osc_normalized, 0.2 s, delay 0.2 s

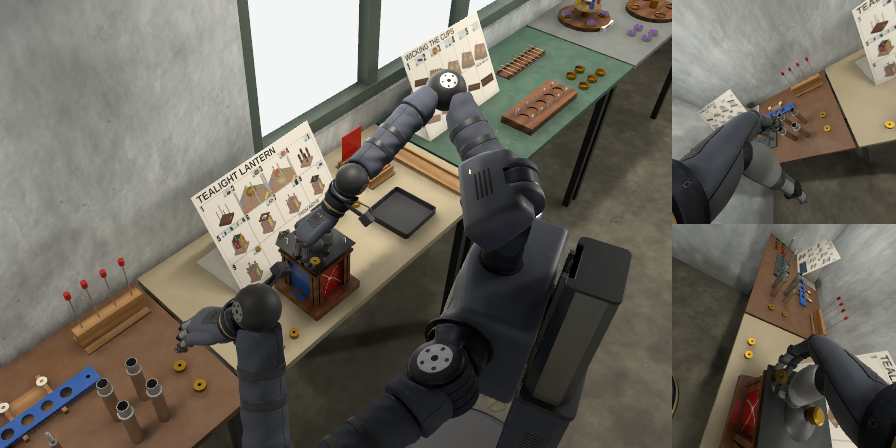R 463 -45 187, 0 -1 -100, 58 81 -1, 16, tips 16 31 124, 24 61 125, 6 62 125, -10 43 56, -22 42 51. L 442 344 347, 0 0 -100, -100 0 0, 96, tips 15 12 123, 21 -106 124, 4 -106 125, -13 -107 122, -28 -104 102. Base. Camera -26 826 1287, 32 -64 -70, -90 -45 0

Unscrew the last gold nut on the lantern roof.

[0.007, -0.003, 0.001, -0.003, 0.012, 0.450, 0.98, -0.006, -0.031, 0.016, -0.001, 0.010, 0.005, 0.000, 0.010, 0.006, 0.000, 0.000, 0.000, 0.000, 0.000, 0.000, 0.000, 0.000, 0.000, 0.000, 0.000, 0.000, -1.00, 0.000, 0.000, 0.000, 0.000, 0.000, 0.000, 0.000, 0.000, 0.000, 0.000, 0.000, 0.000, 0.000, 0.000, 0.000, 0.000, 0.000, 0.000]
